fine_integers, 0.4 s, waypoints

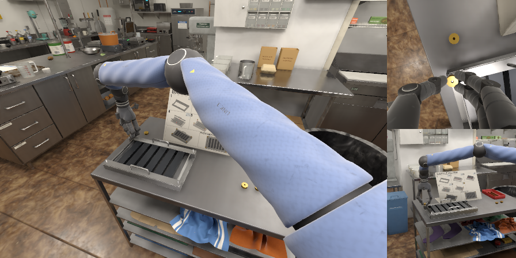R 939 215 63, 1 0 -100, -73 -69 -1, 14, tips 0 -20 176, 15 15 177, -15 17 178. Head -9 35. Camera 146 -15 634, 80 -12 -58, -15 -99 0
93878,21469,6315,-28790,12384,-90,1404,0,-2049,17595,1517,1533,17719,-1517,1676,17807,-1538,6174

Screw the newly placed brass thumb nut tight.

93876,21709,6311,-20735,23535,-96,0,0,-1115,17253,1517,884,17479,-1517,599,17414,-1531,6174
